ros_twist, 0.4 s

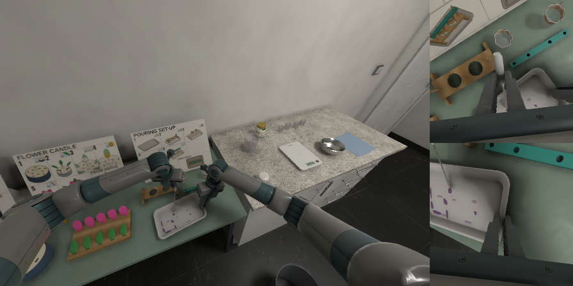R 524 17 871, -13 32 -94, 36 -87 -34, 9. L 606 148 953, 28 -4 -96, -13 -99 0, 15. Base. Head -6 41. Camera 141 -8 1634, 75 -8 -66, -10 -100 0

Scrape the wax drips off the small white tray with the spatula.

right_twist: {linear: {x: 0.000, y: 0.000, z: 0.000}, angular: {x: 0.00, y: 0.00, z: 0.00}}
right_gripper: {position: 0.000}
left_twist: {linear: {x: -0.029, y: 0.005, z: -0.005}, angular: {x: 0.00, y: 0.00, z: 0.00}}
left_gripper: {position: 0.000}
cmd_vel: {linear: {x: 0.000, y: 0.000}, angular: {z: 0.000}}
head: {pan: 0.00, tilt: 0.00}
